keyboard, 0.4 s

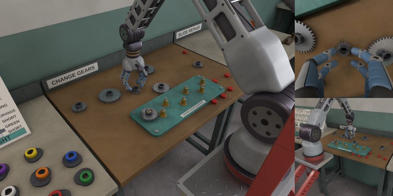R -63 577 826, -1 100 0, -90 -1 -45, 37, tips 18 -26 146, 18 26 147, -18 26 146, -18 -25 147. Base. Camera 608, 0 62 78, 100 0 0

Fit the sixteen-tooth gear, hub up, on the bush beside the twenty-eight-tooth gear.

> f3
